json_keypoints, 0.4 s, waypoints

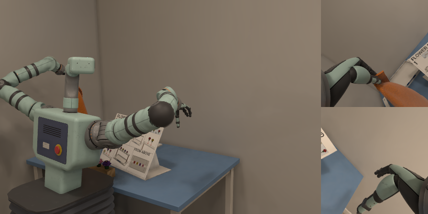R 450 -319 335, 32 0 -95, 94 11 32, 81, tips 13 -10 103, 18 89 104, 3 90 105. L 388 430 454, 32 -3 -95, -95 3 -32, 0, tips 12 -35 106, 13 -48 107, 5 -38 52. Base. Camera -814 -1287 746, 73 64 -21, 66 -75 -2
{"right": {"points": [412.1, -319.2, 448.3, 402.8, -324.1, 318.6, 497.6, -313.4, 350.5], "thumb": [12.6, -10.4, 103.3], "index": [17.8, 89.0, 104.3], "middle": [3.4, 89.6, 105.3]}, "left": {"points": [349.5, 434.2, 568.0, 378.8, 430.8, 451.2, 397.7, 430.1, 457.7], "thumb": [12.3, -34.7, 105.8], "index": [13.5, -47.7, 106.6], "middle": [5.3, -38.2, 52.3]}, "base": [0.0, 0.0, 0.000]}

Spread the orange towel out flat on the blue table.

{"right": {"points": [412.4, -319.8, 448.2, 403.2, -324.6, 318.5, 498.0, -314.0, 350.4]}, "left": {"points": [332.8, 455.2, 623.5, 377.9, 450.2, 512.0, 395.8, 450.7, 521.0], "thumb": [15.5, -61.0, 95.2], "index": [18.4, -20.0, 94.5], "middle": [5.3, -38.2, 52.1]}, "base": [0.3, 0.6, -0.001]}
